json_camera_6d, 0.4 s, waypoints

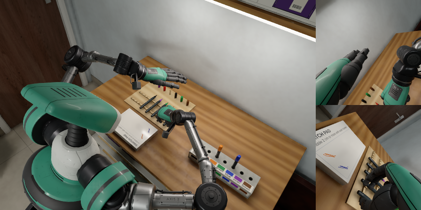R 34 86 1125, 5 45 89, -72 -60 34, 26, tips 15 26 124, 24 67 126, 6 67 125, -10 40 66, -21 39 60. L 22 -52 955, 23 61 76, -93 37 -2, 30, tips 56 -104 75, 27 -143 97, 4 -153 102, -17 -145 97, -40 -123 85. Base. Camera 970, 2 -66 -75
{"right": {"position": [0.034, 0.086, 1.125], "rotation": [-0.690, 0.660, -0.296, -0.722, -0.602, 0.341], "gripper": 0.026, "thumb": [0.015, 0.026, 0.124], "index": [0.024, 0.067, 0.126], "middle": [0.006, 0.067, 0.125], "ring": [-0.010, 0.040, 0.066], "little": [-0.021, 0.039, 0.060]}, "left": {"position": [0.022, -0.052, 0.955], "rotation": [0.288, 0.699, -0.654, -0.931, 0.365, -0.019], "gripper": 0.030, "thumb": [0.056, -0.104, 0.075], "index": [0.027, -0.143, 0.097], "middle": [0.004, -0.153, 0.102], "ring": [-0.017, -0.145, 0.097], "little": [-0.040, -0.123, 0.085]}, "base": [0.000, 0.000, 0.000]}

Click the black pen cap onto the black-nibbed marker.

{"right": {"position": [-0.033, -0.009, 1.218], "rotation": [-0.676, 0.505, -0.537, -0.727, -0.576, 0.373], "gripper": 0.026, "thumb": [0.015, 0.026, 0.124], "index": [0.024, 0.068, 0.126], "middle": [0.006, 0.066, 0.125], "ring": [-0.010, 0.040, 0.066], "little": [-0.021, 0.039, 0.059]}, "left": {"position": [0.022, -0.051, 0.955], "rotation": [0.288, 0.699, -0.655, -0.931, 0.365, -0.019], "gripper": 0.029, "thumb": [0.056, -0.104, 0.075], "index": [0.027, -0.143, 0.097], "middle": [0.004, -0.153, 0.102], "ring": [-0.017, -0.145, 0.097], "little": [-0.040, -0.123, 0.085]}, "base": [0.000, 0.000, 0.000]}
